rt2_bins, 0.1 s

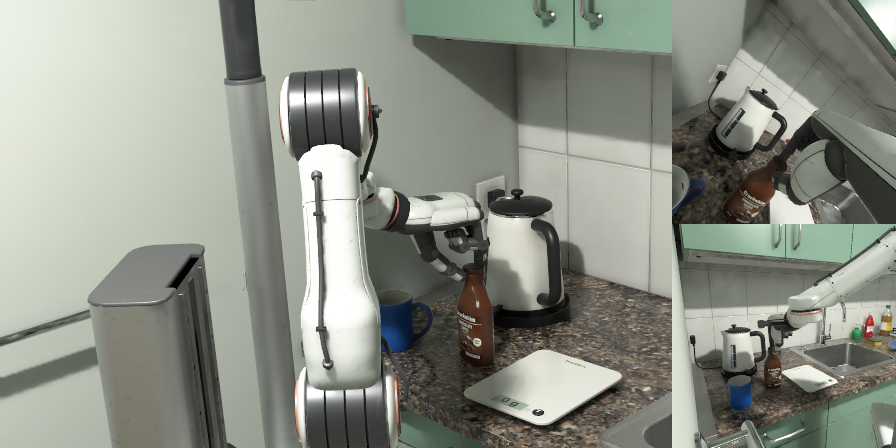R 200 553 179, 34 25 -91, 73 53 42, 9, tips 22 49 175, 22 94 179, 9 64 90, -14 61 80, -32 60 73. Camera 225 -1113 793, -14 94 -30, 99 12 -8

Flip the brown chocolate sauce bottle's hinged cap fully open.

0 128 128 128 129 125 129 255 128 128 128 128 128 128 128 128 128 128 128 128 128 128 128
